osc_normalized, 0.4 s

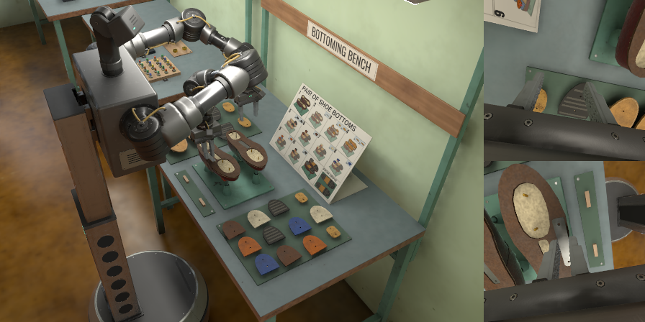R 331 -53 173, 2 -18 -98, -100 -5 -1, 15. L 605 147 136, 0 -10 -99, -100 -4 0, 60. Base. Camera -173 -1308 1315, 34 67 -66, 89 -45 0

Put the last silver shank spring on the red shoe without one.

[0.179, 0.172, -0.128, -0.069, 0.015, -0.001, 0.77, 0.171, 0.477, -0.318, 0.107, 0.008, -0.001, -0.09, 0.000, 0.000, 0.000]
